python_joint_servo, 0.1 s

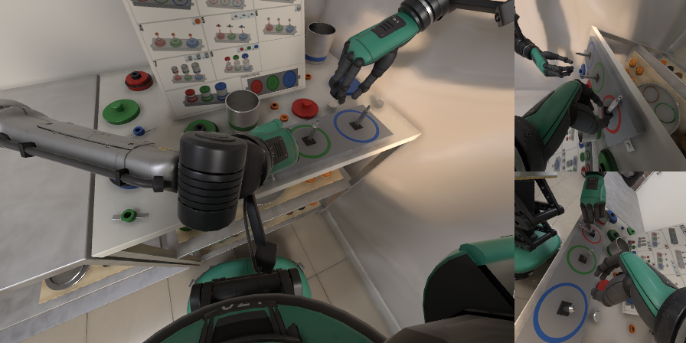R joints 131 69 -112 95 135 -80 -74, 488 -270 111, 0 0 -100, -10 99 0, 24, tips 15 28 124, 24 66 125, 7 66 125, -10 40 66, -21 39 60. L joints 100 26 -90 140 37 -82 33, 375 -62 60, 54 15 -83, -30 95 -2, 12, tips 15 -27 125, 15 -66 125, 6 -43 74, -10 -40 66, -21 -39 60. Torso joints 152. Base. Camera 182 -11 352, 49 -10 -87, -14 -99 4
right.servo_j([2.288, 1.197, -1.957, 1.655, 2.359, -1.405, -1.284])
right.gripper.move(0.024)
right.move_thumb(0.015, 0.028, 0.124)
right.move_index(0.024, 0.066, 0.125)
right.move_middle(0.007, 0.066, 0.125)
right.move_ring(-0.010, 0.040, 0.066)
right.move_little(-0.021, 0.039, 0.060)
left.servo_j([1.749, 0.459, -1.568, 2.448, 0.654, -1.424, 0.576])
left.gripper.move(0.012)
left.move_thumb(0.015, -0.027, 0.125)
left.move_index(0.015, -0.066, 0.125)
left.move_middle(0.006, -0.043, 0.074)
left.move_ring(-0.010, -0.040, 0.066)
left.move_little(-0.021, -0.039, 0.060)
torso.move(0.152)
base.move(0.000, 0.000, 0.000)

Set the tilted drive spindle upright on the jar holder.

right.servo_j([2.292, 1.198, -1.955, 1.656, 2.359, -1.407, -1.282])
left.servo_j([1.798, 0.368, -1.672, 2.458, 0.510, -1.519, 0.595])
left.gripper.move(0.013)
left.move_index(0.015, -0.067, 0.125)
left.move_ring(-0.010, -0.040, 0.067)
torso.move(0.151)
